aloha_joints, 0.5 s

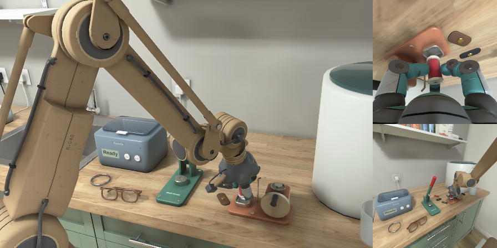R joints 30 29 144 5 70 -62, 518 -259 73, 34 -10 -93, 81 53 24, 25, tips 0 -23 109, 20 12 109, -20 12 109. Torso joints 144. Camera -280 -460 630, 83 38 -41, 39 -92 -6
[0.521, 0.509, 2.508, 0.090, 1.217, -1.079, 0.19, 0.000, -0.023, 0.109, 0.020, 0.012, 0.109, -0.020, 0.012, 0.109, 0.144]

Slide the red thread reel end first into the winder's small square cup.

[0.542, 0.581, 2.561, 0.146, 1.258, -1.150, 0.08, 0.000, -0.020, 0.107, 0.017, 0.009, 0.106, -0.018, 0.010, 0.108, 0.144]
